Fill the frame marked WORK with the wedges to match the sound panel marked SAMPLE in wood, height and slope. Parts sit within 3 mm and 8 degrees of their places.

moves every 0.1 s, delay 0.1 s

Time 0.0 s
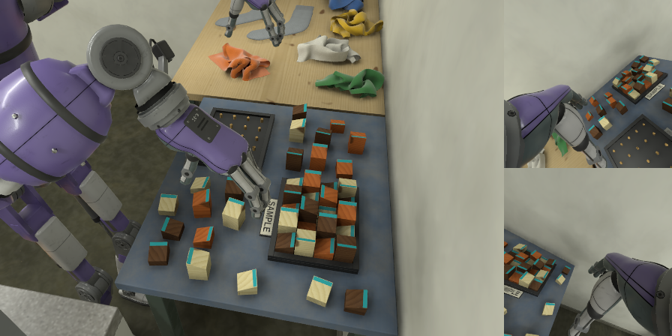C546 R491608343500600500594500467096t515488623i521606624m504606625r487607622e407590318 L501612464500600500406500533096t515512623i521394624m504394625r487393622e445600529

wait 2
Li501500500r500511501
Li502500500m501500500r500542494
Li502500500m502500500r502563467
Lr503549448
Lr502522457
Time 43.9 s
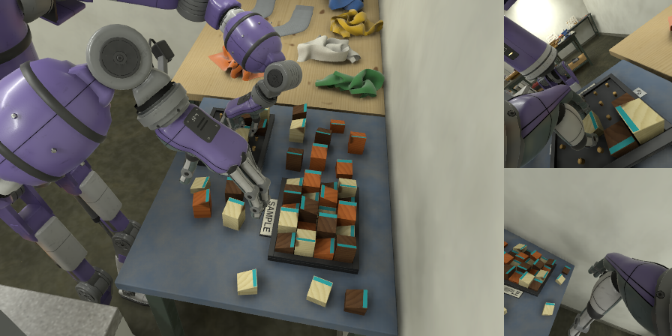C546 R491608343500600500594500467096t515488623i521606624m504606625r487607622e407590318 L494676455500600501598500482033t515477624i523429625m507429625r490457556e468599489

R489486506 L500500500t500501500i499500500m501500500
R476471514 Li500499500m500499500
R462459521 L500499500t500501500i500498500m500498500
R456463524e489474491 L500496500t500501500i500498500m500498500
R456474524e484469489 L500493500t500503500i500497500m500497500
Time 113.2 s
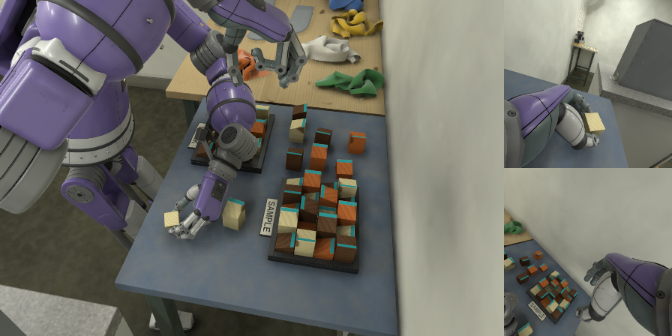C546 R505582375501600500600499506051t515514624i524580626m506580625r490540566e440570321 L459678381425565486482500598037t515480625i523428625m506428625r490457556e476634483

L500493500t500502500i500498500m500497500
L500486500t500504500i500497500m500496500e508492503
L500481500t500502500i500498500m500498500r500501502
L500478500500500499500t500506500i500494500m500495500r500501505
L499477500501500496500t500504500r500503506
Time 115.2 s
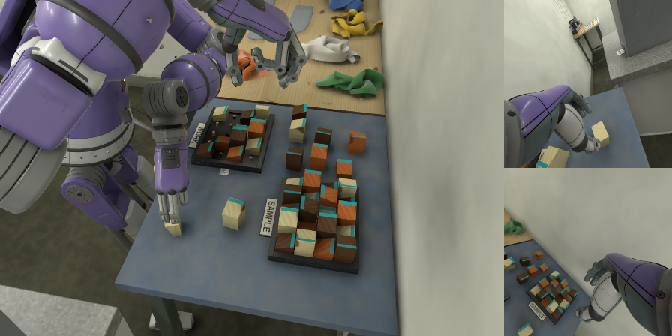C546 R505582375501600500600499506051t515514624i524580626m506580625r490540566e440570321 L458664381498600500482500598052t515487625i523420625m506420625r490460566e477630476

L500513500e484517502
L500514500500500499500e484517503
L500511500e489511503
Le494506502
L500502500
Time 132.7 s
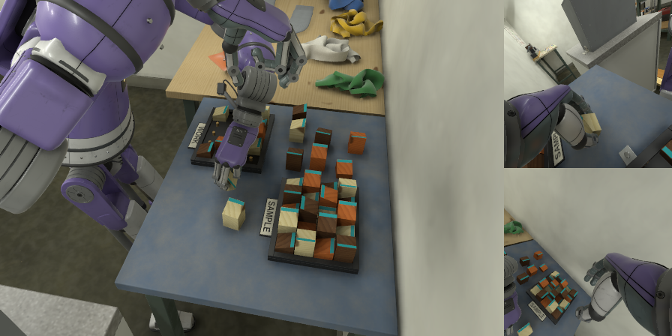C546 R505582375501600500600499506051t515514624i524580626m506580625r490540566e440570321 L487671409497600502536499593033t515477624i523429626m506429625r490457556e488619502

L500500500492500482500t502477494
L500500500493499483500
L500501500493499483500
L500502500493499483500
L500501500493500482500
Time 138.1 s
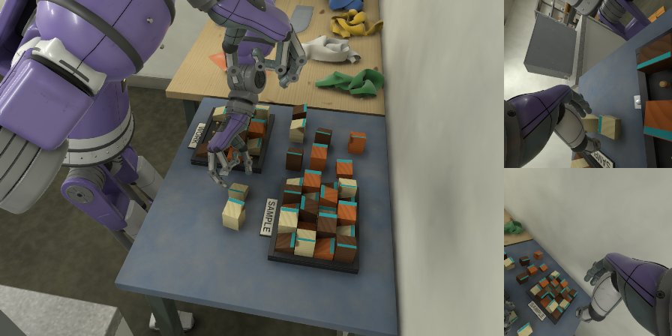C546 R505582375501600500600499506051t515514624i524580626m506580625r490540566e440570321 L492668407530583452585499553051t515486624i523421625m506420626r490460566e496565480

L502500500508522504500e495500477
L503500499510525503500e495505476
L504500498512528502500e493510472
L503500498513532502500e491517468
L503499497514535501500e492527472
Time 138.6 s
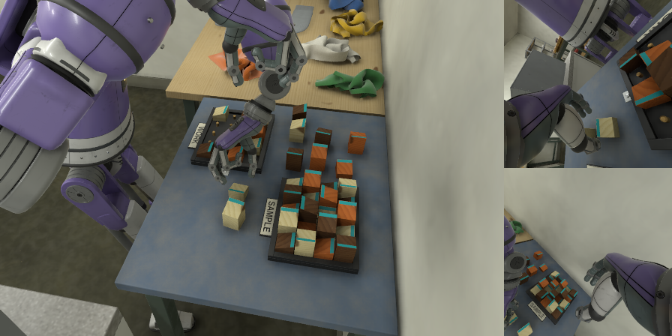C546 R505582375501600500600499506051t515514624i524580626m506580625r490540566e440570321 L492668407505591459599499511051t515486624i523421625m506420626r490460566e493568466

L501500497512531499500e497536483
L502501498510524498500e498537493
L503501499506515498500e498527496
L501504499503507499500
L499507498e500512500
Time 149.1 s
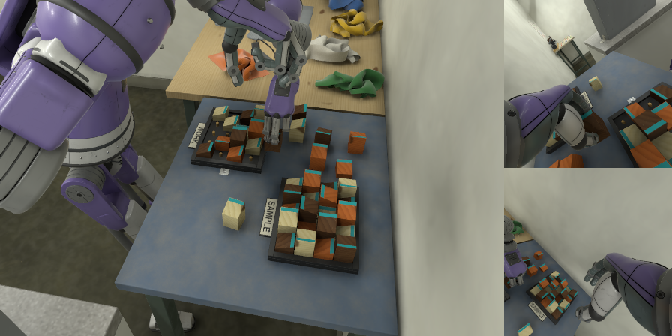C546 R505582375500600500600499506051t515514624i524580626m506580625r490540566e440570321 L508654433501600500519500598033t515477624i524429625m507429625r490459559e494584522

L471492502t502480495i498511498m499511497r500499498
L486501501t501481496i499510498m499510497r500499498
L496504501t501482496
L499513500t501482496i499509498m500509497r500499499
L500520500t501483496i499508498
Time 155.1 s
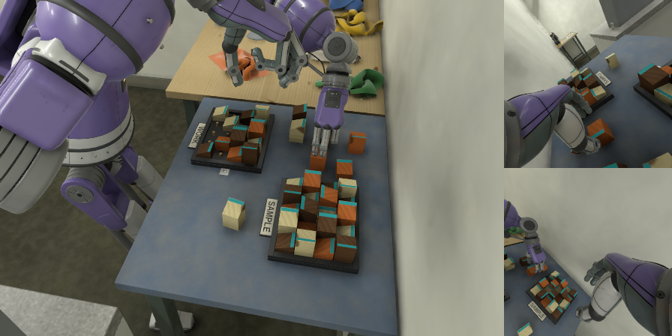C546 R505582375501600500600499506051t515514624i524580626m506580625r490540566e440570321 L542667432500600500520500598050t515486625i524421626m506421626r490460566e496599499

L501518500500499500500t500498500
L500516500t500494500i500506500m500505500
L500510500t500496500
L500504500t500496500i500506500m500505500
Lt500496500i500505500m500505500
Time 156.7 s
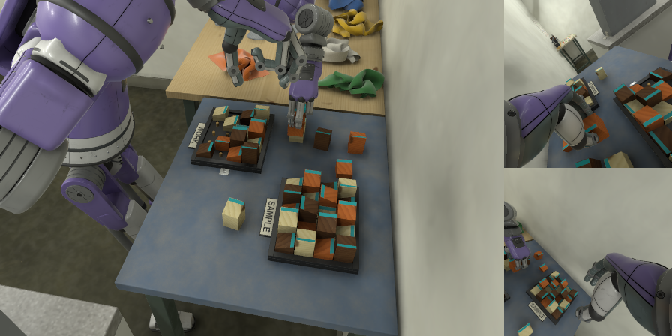C546 R505582375501600500600499506051t515514624i524580626m506580625r490540566e440570321 L523652448501600500519500598033t515477624i524430625m506429625r490459558e490586530

L449497543t502482496i498510498m500509498r500499499e468488551
L448499544
L450499542500499501500t502480495m499509497r499499499
L451501540
L461504532
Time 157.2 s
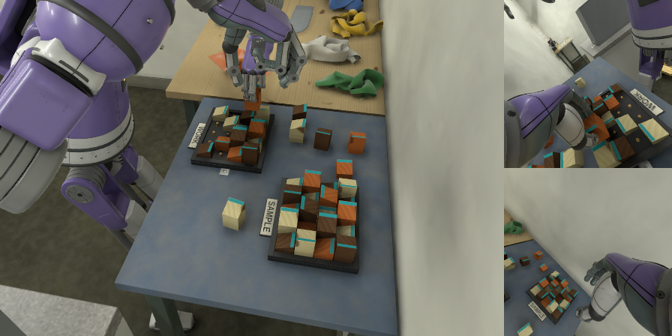C546 R505582375500600500600500506051t515514624i524580626m506580625r490540566e440570321 L496651470501600500518500598033t515478624i523430626m506430625r489457556e469582555

L472508523
L484517514t502478494i499512497m500510497
L493523506
L498520502
L500513500
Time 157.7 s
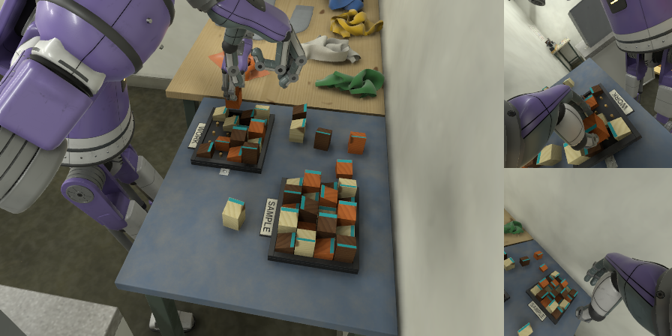C546 R505582375501600500600499506051t515514624i524580626m506580625r490540566e440570321 L488660476500600500518500598033t515478624i523430625m506430625r489457556e462586560

hold
hold
L500500500
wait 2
L500501500
L500503500499500500500
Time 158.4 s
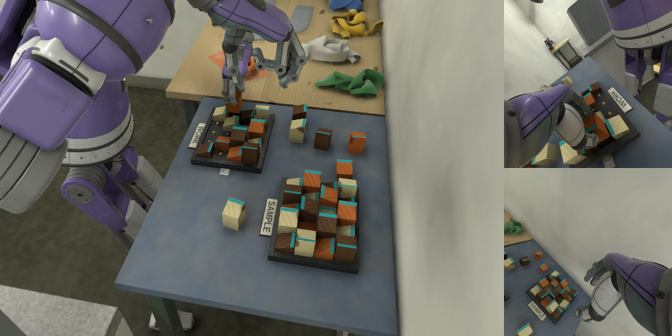C546 R505582375501600500600499506051t515514624i524580626m506580625r490540566e440570321 L488661476500600500518500598033t515478624i523430625m506430625r489457556e462587559

L500504501
L500505501
L500506500
L500506499
L500506500
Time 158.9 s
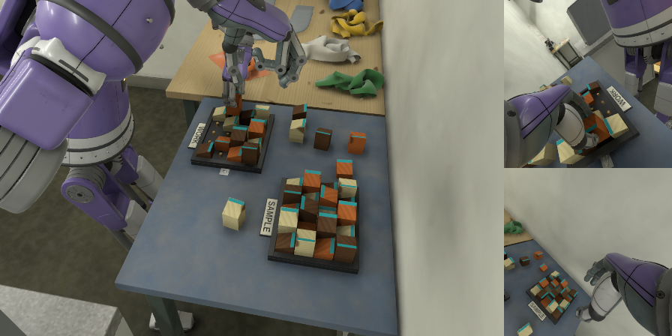C546 R505582375501600500600499506051t515514624i524580626m506580625r490540566e440570321 L488664476500600499518501598033t515478624i523430625m506430625r489457556e462588559

L500506500
L500506500
L500505500
L500505500
L500506500
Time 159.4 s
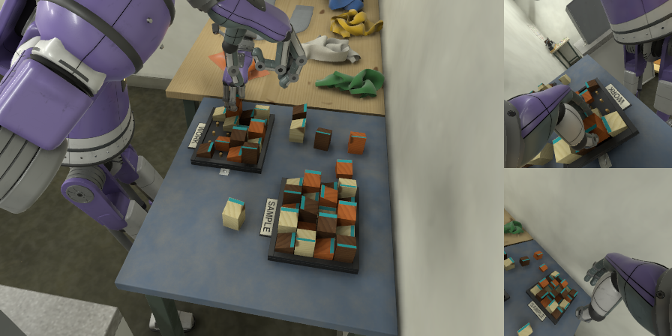C546 R505582375501600500600499506051t515514624i524580626m506580625r490540566e440570321 L488667476500600499518501598033t515478624i523430625m506430625r489457556e463589559

L500506500
L500506500
L500505500
L500505500
L500504500
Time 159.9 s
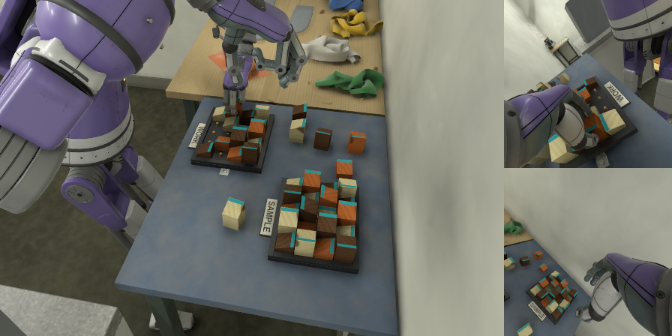C546 R505582375501600500600499506051t515514624i524580626m506580625r490540566e440570321 L488670476500600499518501598033t515478624i523430625m506430625r489457556e463591558

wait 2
L500500500t501487497i499507498m500506498
Lt500498500i500501500m500501500
Lt500501500i500499500m500499500
L500499501t500501500i500498500m500498500
L500496501t500501500i500498500m500498500e501495500
L500492500t500502500i500498500m500498500
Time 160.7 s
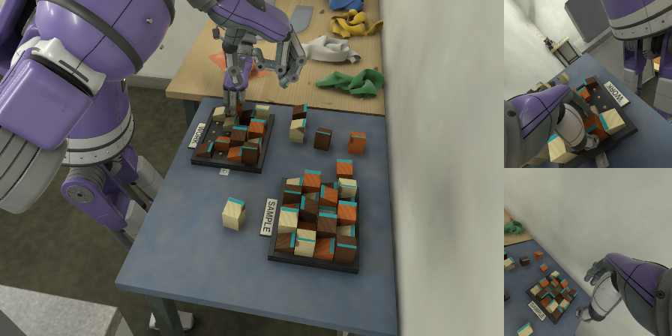C546 R505582375501600500600499506051t515514624i524580626m506580625r490540566e440570321 L488670476500600499518501598037t515480624i524428626m506427626r489457556e463590558

L500487499t500504500i500496500m500496500r500501503
L500483500500501500500t500502500i500497500m500498500r501502506
L503480499500505500500t500505500i500494500m500495500r501503507
L507481497500511500500i500496500r500501506
L514488495501522500500t500503500r500500504
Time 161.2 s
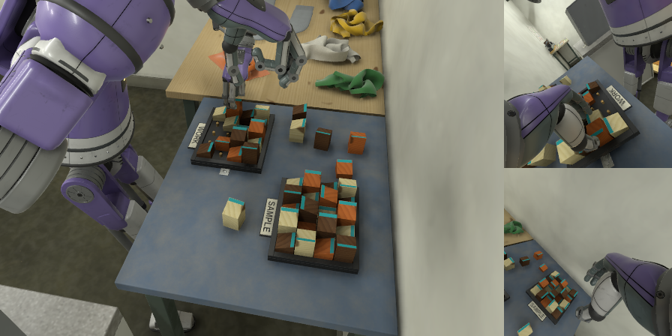C546 R505582375501600500600499506051t515514624i524580626m506580625r490540566e440570321 L488662476500600499523501597047t515485624i524422626m507422626r490460562e464587558

L520494493501532500500
L523498491500538501500
L526499489500542501500r500500501
L527500489500543500500
L526500490500543499500
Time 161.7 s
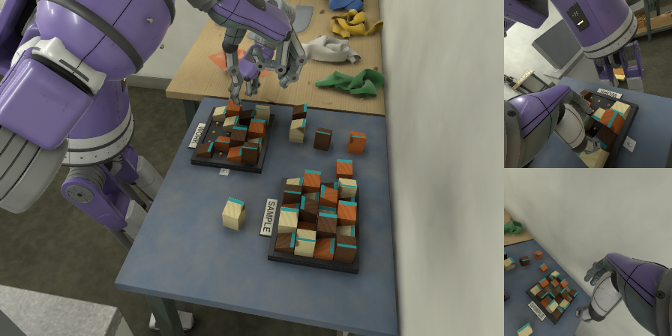C546 R505582375501600500600499506051t515514624i524580626m506580625r490540566e440570321 L500659472499600499576501565051t515486624i524420626m506420626r490460566e483589540

L526500490501544499500
L527501490501544499500e527497443
L527501490501544499500
L527500490501543499500
L526501490501543499500
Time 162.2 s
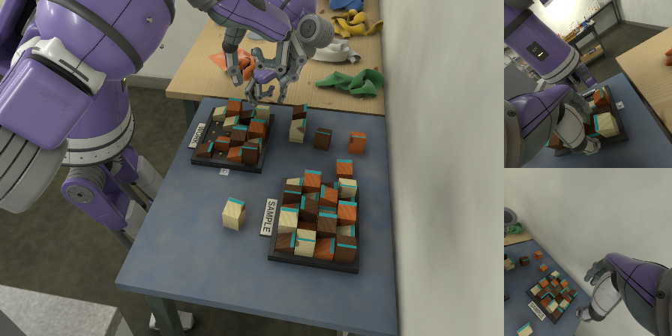C546 R505582375501600500600499506051t515514624i524580626m506580625r490540566e440570321 L513659467499600499600501491051t515486624i524420626m506420626r490460566e496589512

L527501490501544498500
L526501491501544498500
L527500491501543498500
L527500491501543498500
L528500491500544498500
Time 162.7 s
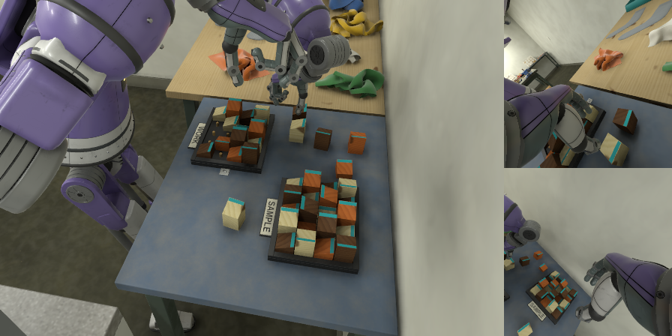C546 R505582375501600500600499506051t515514624i524580626m506580625r490540566e440570321 L527659462499600500564501423051t515486624i524420626m506420626r490460566e499587491

L528501491500545499500e500502490
L528500491500545498500e500504498
L527501491500543498500
L528499491500544498500
L526501490500544499500
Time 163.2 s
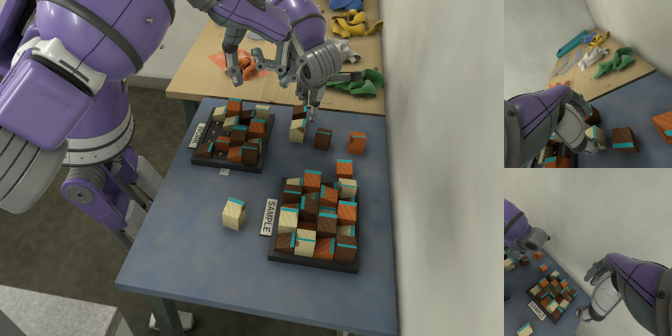C546 R505582375501600500600499506051t515514624i524580626m506580625r490540566e440570321 L541659457499600500489500401051t515486624i524420626m506420626r490460566e499585489

L528500491499544498500
L528501491499544499500
L528500491499544499500
L527500490499545499500
L527500491499544499500
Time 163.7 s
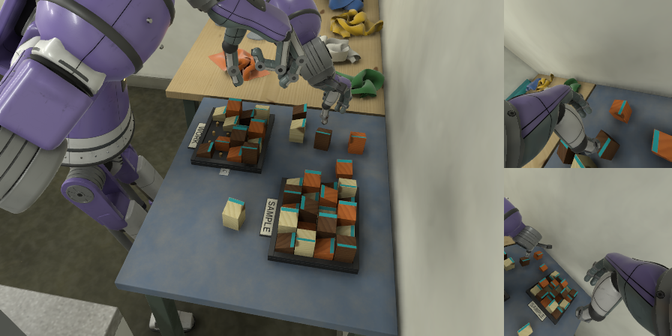C546 R505582375501600500600499506051t515514624i524580626m506580625r490540566e440570321 L555659452499600501421500438051t515486624i524420626m506420626r490460566e499581496

L527500491499544499500
L525500491498542499500
L522500493498536499500
L517501495499528499500
L511505496499518499500
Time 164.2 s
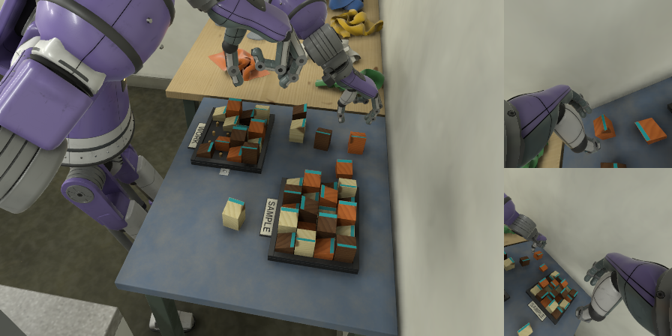C546 R505582375501600500600499506051t515514624i524580626m506580625r490540566e440570321 L568659447499600501400499505051t515486624i524420626m506420626r490460566e498582502

L505510498499508499500
L501513500
L500512500
L500507500
hold
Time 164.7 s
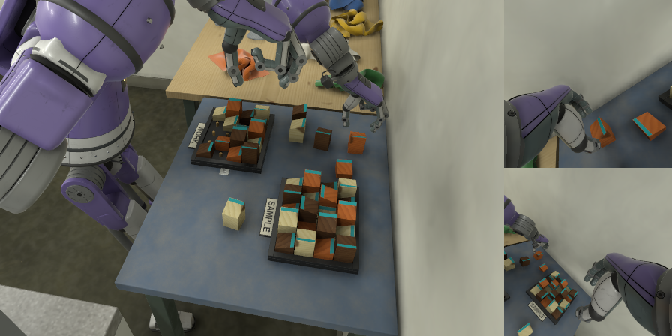C546 R505582375501600500600499506051t515514624i524580626m506580625r490540566e440570321 L570664447500600500401500516051t515486624i524420626m506420626r490460566e498585501

hold
L500505500500501500500
L500510500500502500500t500497500i500502500m500502500
L500516499t501494499m500503499
L500518499t500498500i500502500m500503500
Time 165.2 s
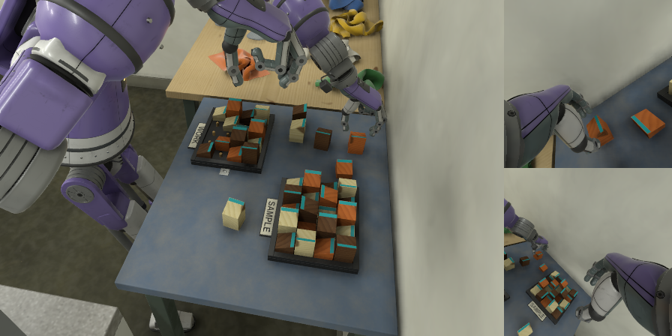C546 R505582375501600500600499506051t515514624i524580626m506580625r490540566e440570321 L570668447500600500402500518047t515484624i524422626m506422625r490460566e498588501

L500515500t500494500i500507500m500505500
L500509501t500497500i500505500m500505500
L500504500t500496500i500506500m500505500
L500502500t500497500i500505500m500505500
Lt500499500i500502500m500501500
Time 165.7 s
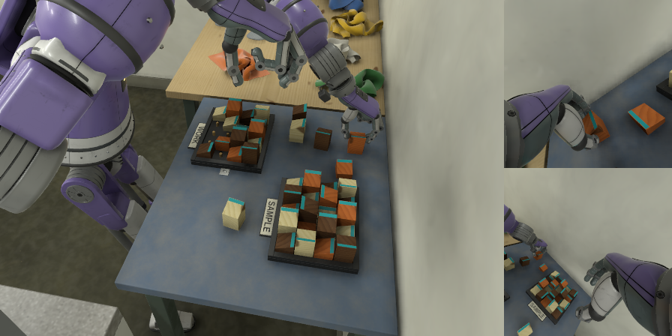C546 R505582375501600500600499506051t515514624i524580626m506580625r490540566e440570321 L570673447500600500402500518036t515480624i524429626m506429626r490460566e498591499

Lt501484497i499507498m500507498r500500498
L499500500t503469491i498514496m499513495r500500497
L498495500500498501500t504464487i498518495m499517494r500500497
L497487501500493500500t503467488i498517495m499516494r500500497
L492471502499484500500i499518495m499517494r500500497
L486459504500475500500t503470490i499517495m500516494r500500497
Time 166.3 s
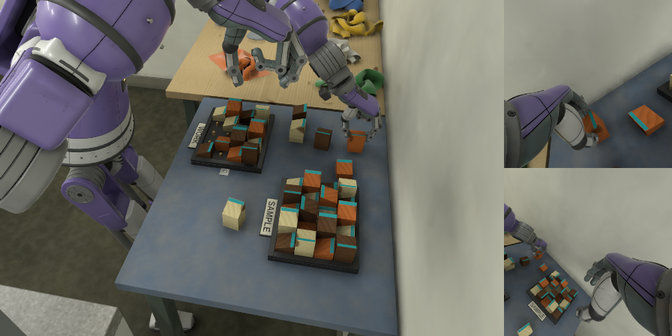C546 R505582375501600500600499506051t515514624i524580626m506580625r490540566e440570321 L568669447500600500401500511032t515477624i523429625m506429625r490460562e498587501

L482454505500466500500t502473492i499516496m500515495r500499497
L478461505500460501500t502476493i498514497m500513496r500499497e501472489
L477476505500458501500t502479494i498512497m499511496r500499497
L477490505501458501500t502481495i499511498m499510497r500499498
L477498505501457501500t501483496i499510498m499509497
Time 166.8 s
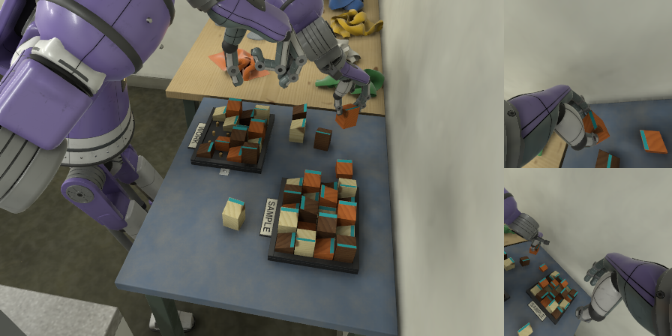C546 R505582375500600500600499506051t515514624i524580626m506580625r490540566e440570321 L558651450501600499415500448033t515477624i524430626m507429625r490458557e499576496

L476500506501457501500r500499499
L476500505501457500500e499517480
L476500505501457500500t502481495e499529485
L476501506500457501500t502480495i499511497m500510497e497534488
L476501507500457501500t502479495e496527489
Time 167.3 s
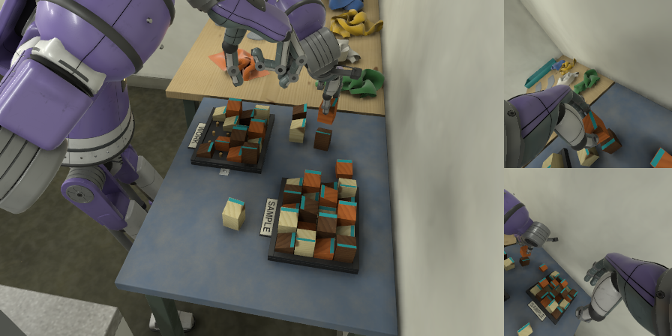C546 R505582375500600500600499506051t515514624i524580626m506580625r490540566e440570321 L546651452501600500476500403033t515478624i524430626m506430625r490457556e499586488

L476501507500456501500t502478494e498512489
L476502506500457501500t502477494i499511497m499511496e500500492
L477500505500457501500e501494498
L478499506500458501500i499512497e502495505
L476501507500457501500e502496514
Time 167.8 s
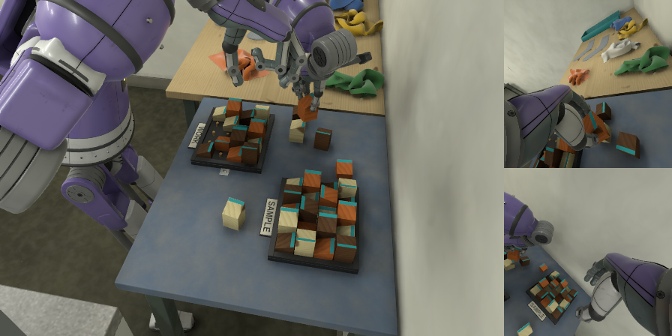C546 R505582375501600500600499506051t515514624i524580626m506580625r490540566e440570321 L534651455501600500551499414033t515478624i524430625m506430625r490457556e498588486

L477500506500457501500t502476493e503490521
L478500506499458501500e502489527
L476500506499456501500e500496537
L477498506499457501500e497500544
L476501507499457501500
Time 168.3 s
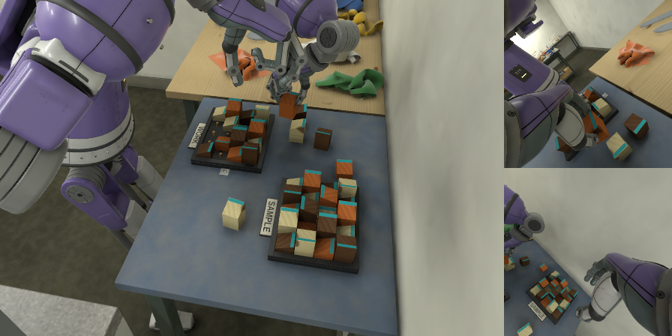C546 R505582375501600500600499506051t515514624i524580626m506580625r490540566e440570321 L521651458501600501597499475033t515478624i524430625m506430625r490457556e498585503

L477500506499458501500
L477499506499457501500
L477500506499457501500t503477494i498512497e481505554
L476500506499457500500
L476500506499458500500
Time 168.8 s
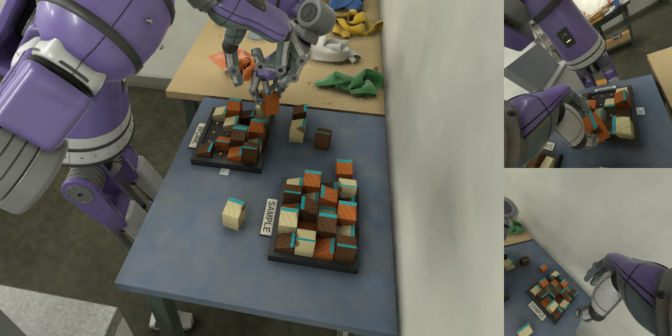C546 R505582375500600500600499506051t515514624i524580626m506580625r490540566e440570321 L509651461500600501586499551033t515478624i524430625m506430625r490457556e490586530

L477500506498458500500
L478500506498459500500
L479500505499461500500
L484499503499471500500
L489500502499480500500
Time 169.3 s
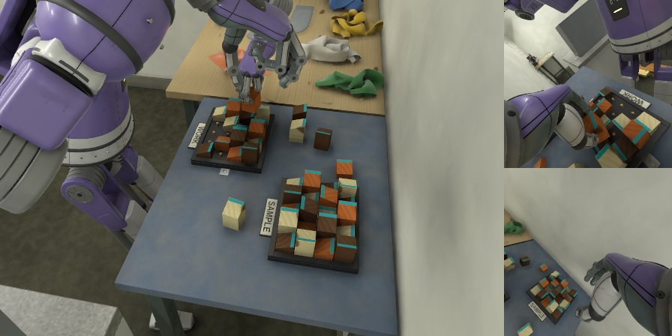C546 R505582375501600500600499506051t515514624i524580626m506580625r490540566e440570321 L498651464500600501532499595033t516478624i523430625m506430625r490457556e475583550

L494503501499490500500t501478494m500510497
L498507500
L500516500
L500523500500500501500
L500520500
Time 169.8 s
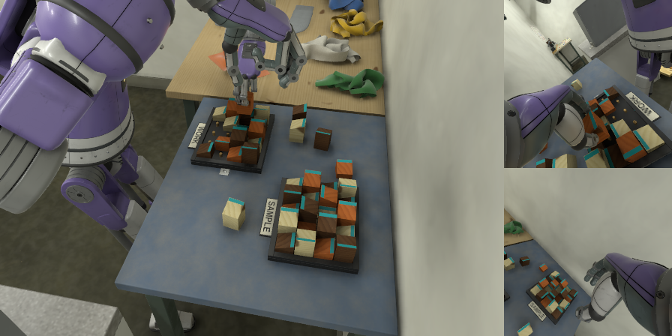C546 R505582375501600500600499506051t515514624i524580626m506580625r490540566e440570321 L496656464500600500519500598033t515478624i523430625m506430625r490457556e474586551

L500513500
L500506500
hold
L500500500
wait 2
L500501500
L499503500
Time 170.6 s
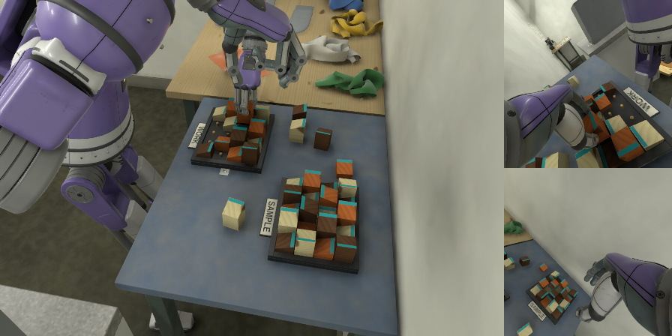C546 R505582375501600500600499506051t515514624i524580626m506580625r490540566e440570321 L496661464500600500519500598033t515478624i523430625m506430625r490457556e474588550

L499504500
L500505500
L500506500
L500506500
L500506500e502499498
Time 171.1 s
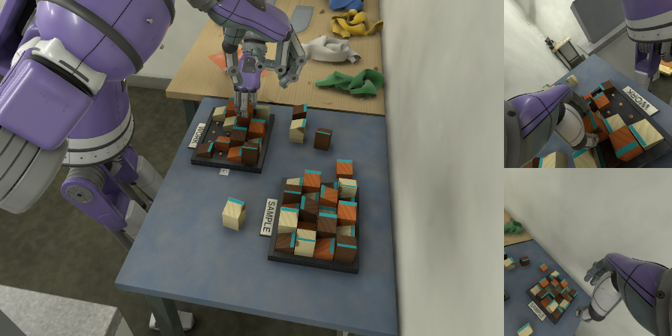C546 R505582375501600500600499506051t515514624i524580626m506580625r490540566e440570321 L495664464500600500519500598033t515478624i523430625m506430625r490457556e474589550

L500506500
L500506500
L500506500500499500500
L500505500
L500505500
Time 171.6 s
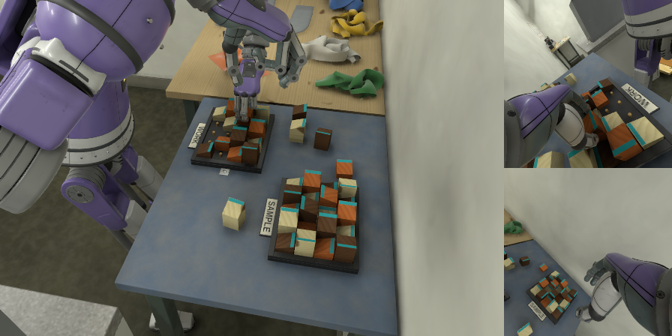C546 R505582375501600500600499506051t515514624i524580626m506580625r490540566e440570321 L495667464500600500518500598033t515478624i523430625m506430625r490457556e475590549

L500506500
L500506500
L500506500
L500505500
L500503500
